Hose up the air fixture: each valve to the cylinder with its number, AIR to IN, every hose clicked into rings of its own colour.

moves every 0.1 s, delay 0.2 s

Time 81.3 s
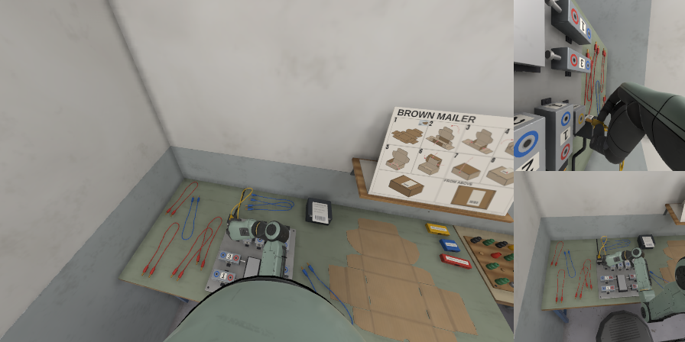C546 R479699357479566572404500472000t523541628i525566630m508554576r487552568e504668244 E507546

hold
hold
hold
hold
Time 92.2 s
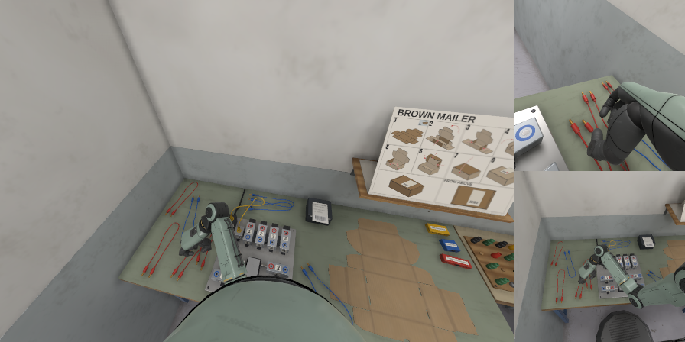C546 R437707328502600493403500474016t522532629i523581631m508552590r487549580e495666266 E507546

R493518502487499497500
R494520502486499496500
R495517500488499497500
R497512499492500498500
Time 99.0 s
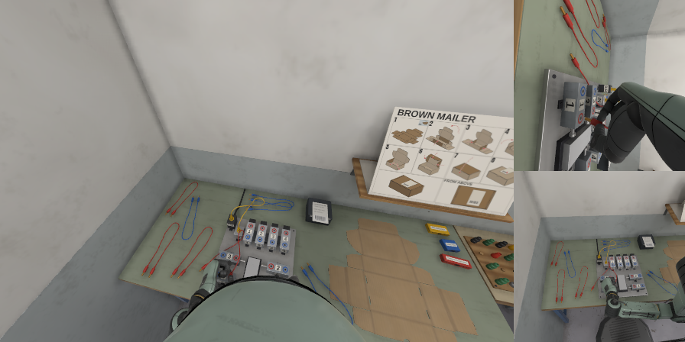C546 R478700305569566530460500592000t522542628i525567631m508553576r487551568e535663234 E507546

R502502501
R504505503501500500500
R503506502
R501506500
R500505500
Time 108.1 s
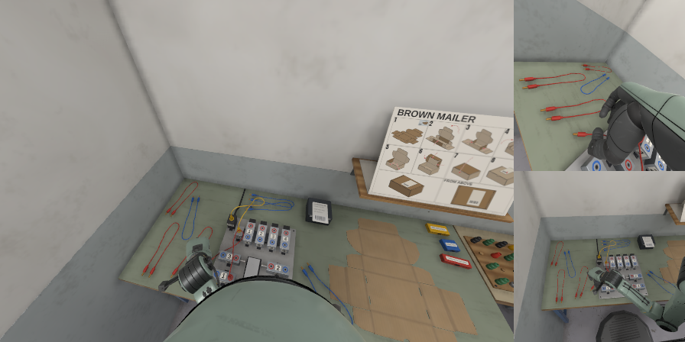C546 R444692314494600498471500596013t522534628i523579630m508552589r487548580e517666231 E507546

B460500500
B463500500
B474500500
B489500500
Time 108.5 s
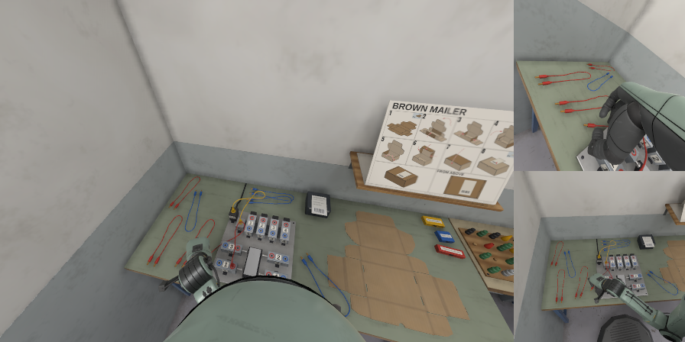C546 R444692314494600498471500596013t522534628i523579630m508552589r487548580e517666228 E507546

hold
hold
hold
hold
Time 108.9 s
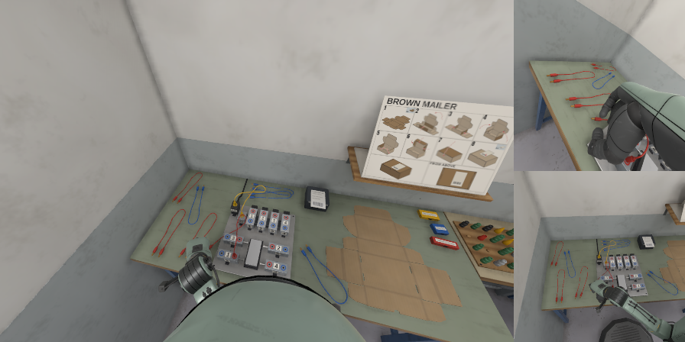C546 R444692315494600499471499596013t522534628i523579630m508552589r487548580e517666232 E507546

R500499498
hold
hold
hold
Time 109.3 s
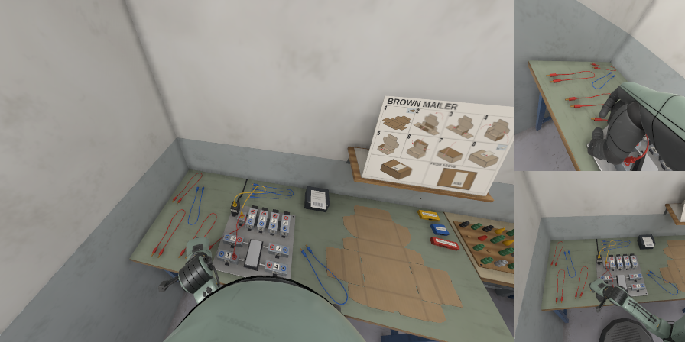C546 R444692315494600498471500596013t522534628i523579630m508552589r487548580e517667231 E507546

hold
R498501506t500498500i499502500
R495503516t500497500i499503500
R493505525501499500500
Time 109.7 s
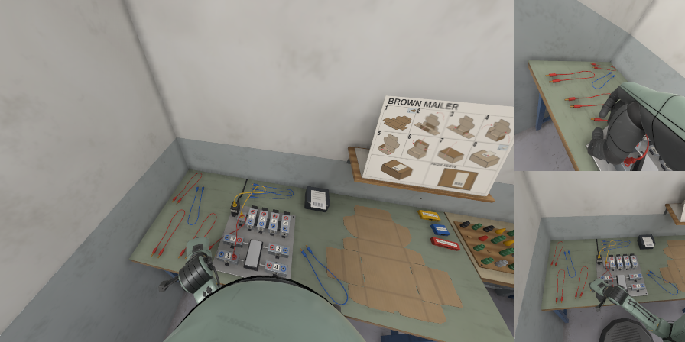C546 R444692315494600498471500596013t522534628i523579630m508552589r487548580e517666231 E507546

R492507530
R496513531
R502519529
R509522520
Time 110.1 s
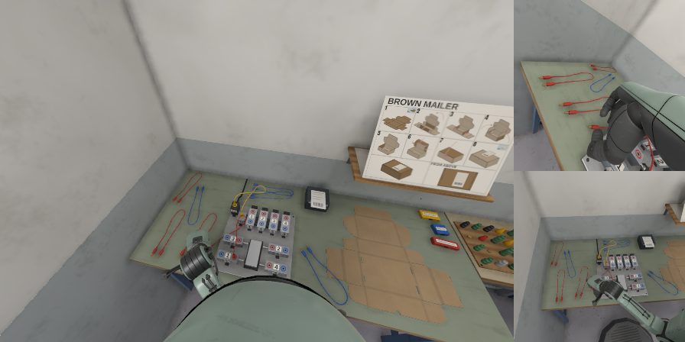C546 R442694324494600499470499595017t522531628i523582630m508552589r487548580e511668236 E507546

R513522510500500501500
R512519504
R508513502500501500500
R504506501
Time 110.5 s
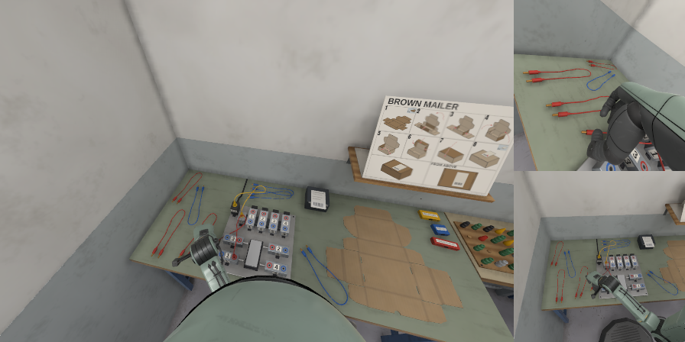C546 R444704334493600498470500595017t522531628i523582630m508552589r487548580e508668238 E507546

hold
hold
hold
R493501503499499502500
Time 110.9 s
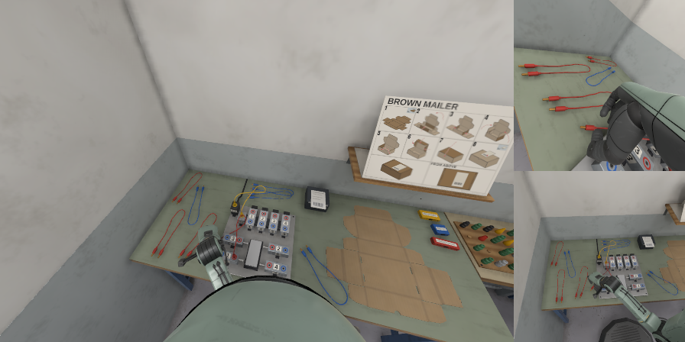C546 R447707335493600498470500596017t522531628i523582630m508552589r487548580e508668237 E507546

R487502507498498504500
R487506511497499509500
R491510512495499513500
R502516508496500513500
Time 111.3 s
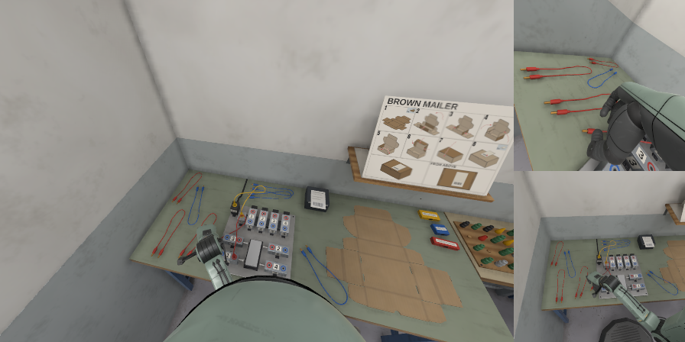C546 R443707336490599496469501595017t522531628i523582630m508552589r487548580e507668239 E507546

R512521504498502512500
R515519499499503509500
R512514498499503505500
R506513499
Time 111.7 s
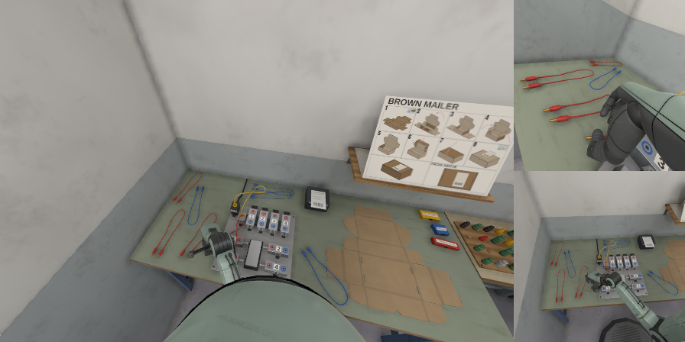C546 R443714339472596490469500595017t522531628i523582630m508552589r487548580e506668239 E507546

R502514500
R500511500
R500509499
R500506499
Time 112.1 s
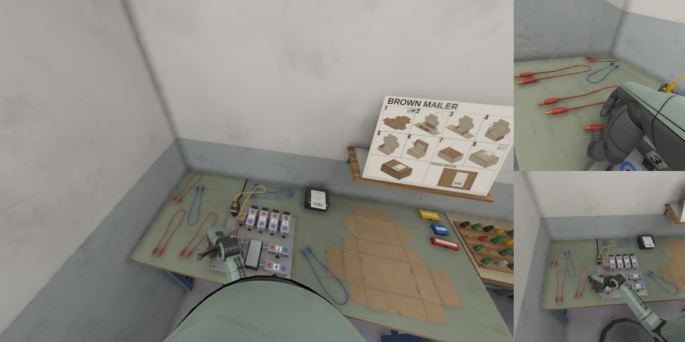C546 R446720339468594490471500596017t522531628i523582630m508552589r487548580e507668236 E507546

R500504500
hold
hold
Rt499499501
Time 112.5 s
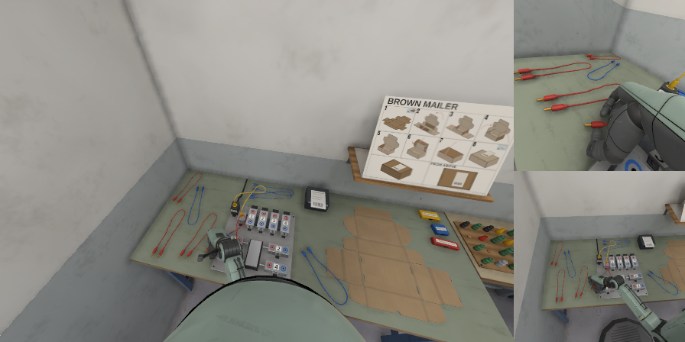C546 R446723339468594490472500596017t523531628i523582630m508552589r487548580e507668237 E507546

hold
Rt498499501
hold
Rt499503500i501497500
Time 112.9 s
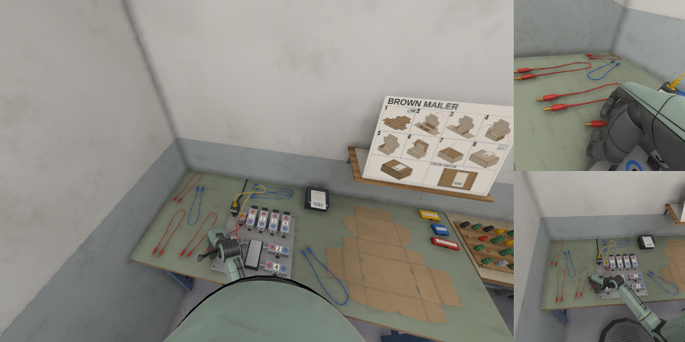C546 R446723339468594490472500596017t523531629i523582630m508552589r487548580e507668236 E507546

Rt499505499i501495500
hold
Rt499503500i500495500
Ri500495500
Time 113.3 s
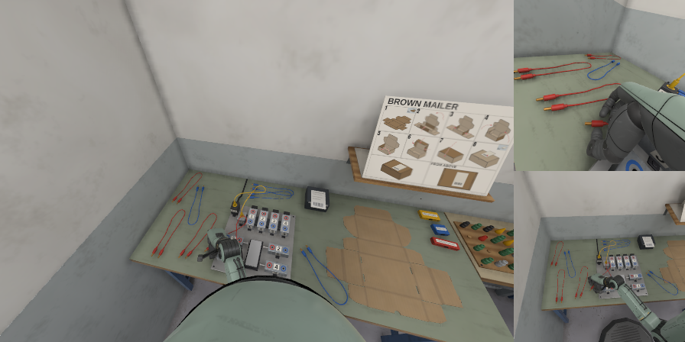C546 R446723339468594490472500596015t523532629i523580630m508552589r487548580e507668236 E507546

Ri500495500
Rt500502500i501495500
R501501499500500501500t500503500i501495500
Rt500503500i501495500
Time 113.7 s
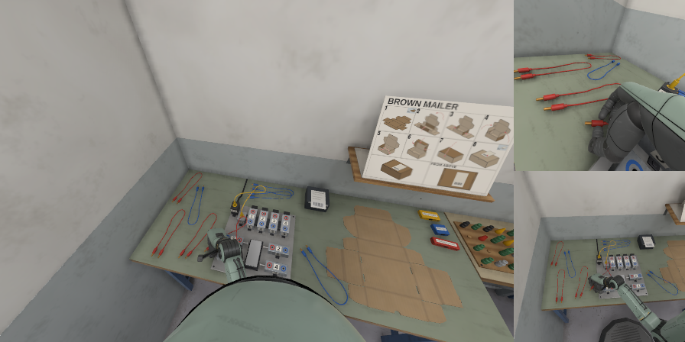C546 R446723339468594491472500596008t523537629i524574631m508552589r487548580e507668236 E507546

Rt499503500i500495500
Rt500506497i501493497m500500499r500500499
Rt501516491i503484490m500500496r500500497
Rt503525485i505477484r500500496
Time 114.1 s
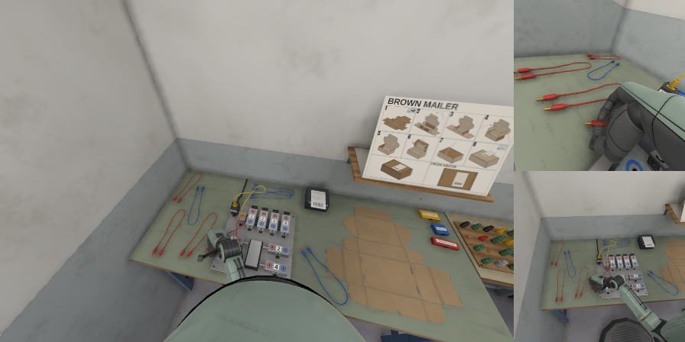C546 R446723339468594491472500596002t523539629i525569631m508552589r487548580e507668236 E507546

Rm500500496r500500496
Rt502524486i504478485m500500496r500500496
Rt502524486m500500496
Rt502524486i505477485m500500496r500500497
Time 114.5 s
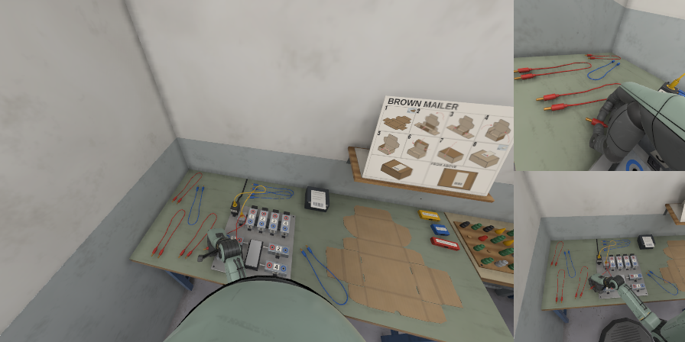C546 R446723339468594491472500596000t524542628i525566630m508552585r487548576e507668236 E507546

Rm500500496r500501497
hold
Rt502525485i505476484m500501497r500501497
hold
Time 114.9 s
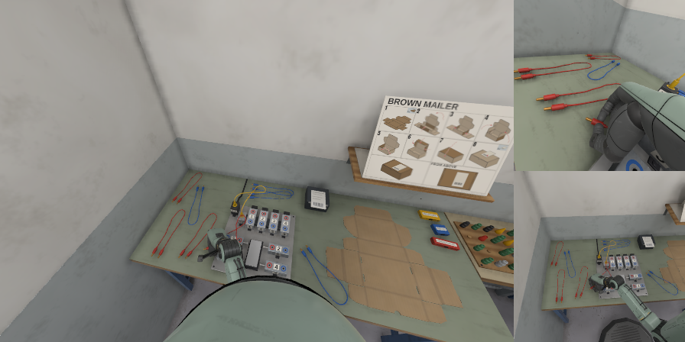C546 R446723339468594491472500596000t524542629i525566631m508552580r487549572e507668236 E507546

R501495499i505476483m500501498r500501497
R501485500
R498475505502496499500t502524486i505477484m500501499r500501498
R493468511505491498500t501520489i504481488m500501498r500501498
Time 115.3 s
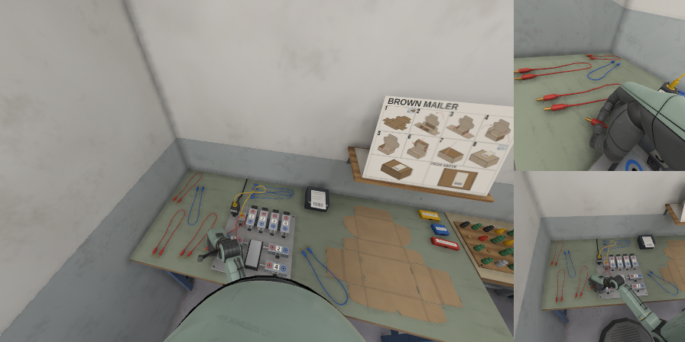C546 R446722339468594491472500596000t524542629i525566631m508553577r486550569e507668236 E507546

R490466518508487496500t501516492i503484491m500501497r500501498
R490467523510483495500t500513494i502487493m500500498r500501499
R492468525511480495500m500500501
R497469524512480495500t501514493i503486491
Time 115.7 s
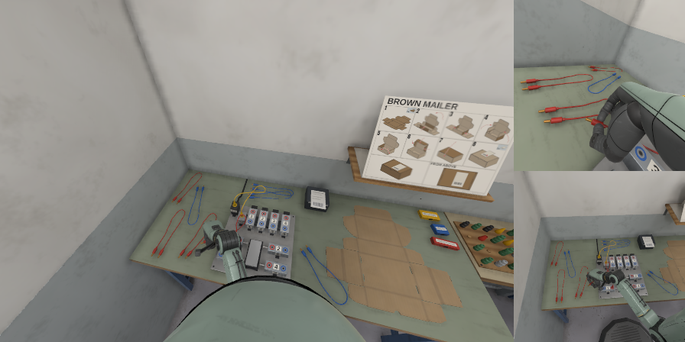C546 R444711343471595493463495593000t523542629i525566631m508555575r486552567e505668241 E507546

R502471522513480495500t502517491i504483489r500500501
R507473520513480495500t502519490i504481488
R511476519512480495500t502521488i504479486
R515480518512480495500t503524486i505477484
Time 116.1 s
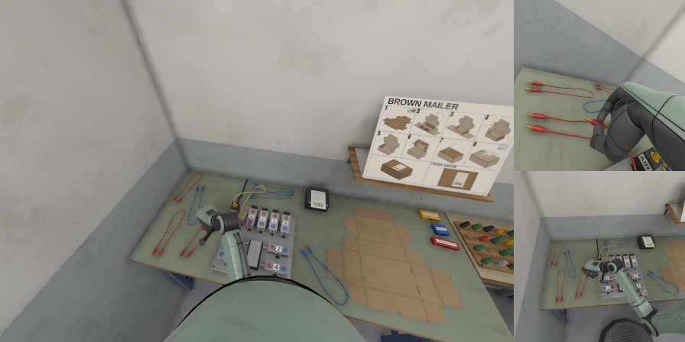C546 R442696354480598505433483573000t523542629i525566632m508555575r486552566e501668253 E507546

R519485516513481495500t503526484i505476482
R523489515514481496500
R526491514514481496500
R528494513514481496500
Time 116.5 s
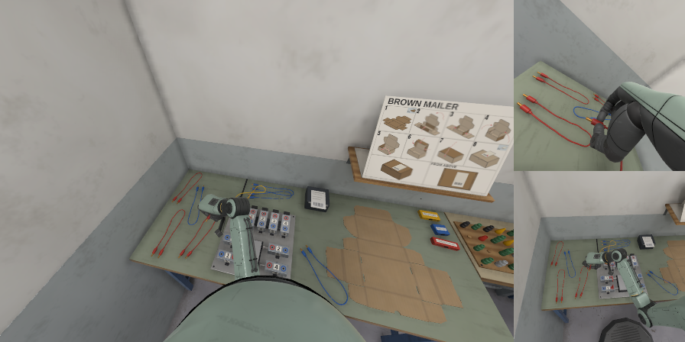C546 R449687363484597519414477545000t523543629i525566632m508555575r486552567e501667263 E507546

R529497513514481496500
R530499513514481496500
R531500512514481496500
R531501512514481497500
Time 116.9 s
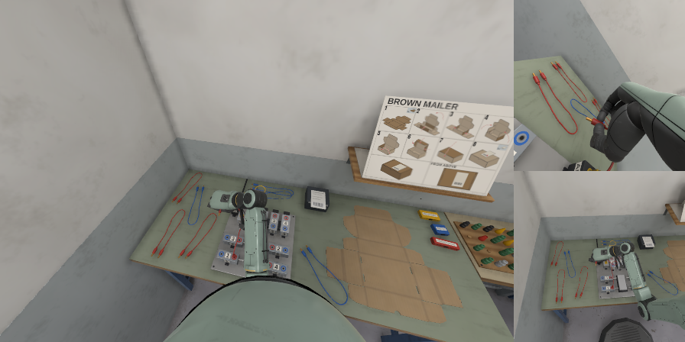C546 R459684369482592534404475516000t523543629i525566632m508555575r486552567e503665270 E507546

R532502511514481497500
R533502511515482497500
R533503511515482497500
R533504511515481497500
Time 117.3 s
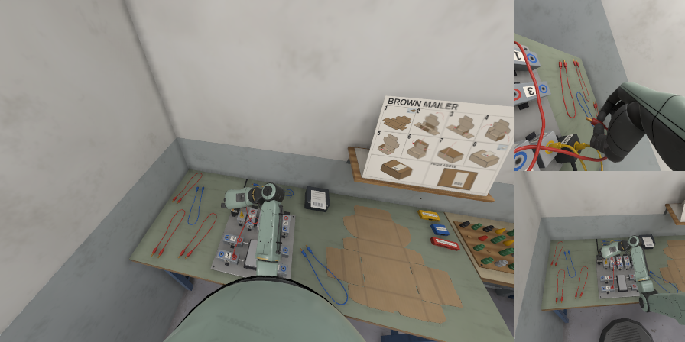C546 R475684376472583549404481478000t523543629i525566632m508555575r486552567e508663277 E507546

R533506511515482497500t503524486i505477484
R532510510514483497500t503526484i505475482
R524518507511487498500
R512527504506493499500
